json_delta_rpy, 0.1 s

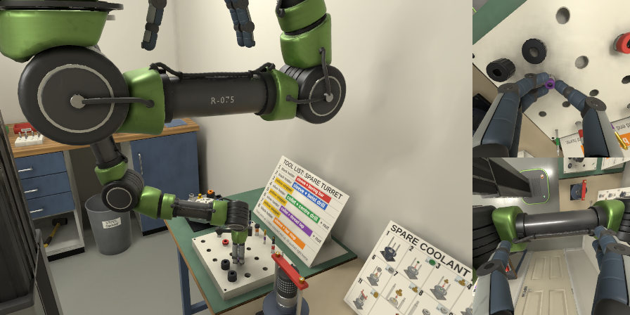R 258 -223 1616, 0 0 -100, 100 0 0, 126, tips 0 -75 146, 12 74 147, -12 74 147. L 499 121 862, 0 0 -100, 57 82 0, 7, tips 0 13 145, 12 -12 147, -12 -11 147. Base. Camera 85 -691 1639, 41 82 -39, 90 -44 0

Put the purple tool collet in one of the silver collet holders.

{"left": {"position": {"x": -0.7, "y": 4.1, "z": 6.5}, "rotation": {"roll": 0.0, "pitch": 0.0, "yaw": 0.2}, "grip": 0.00}}
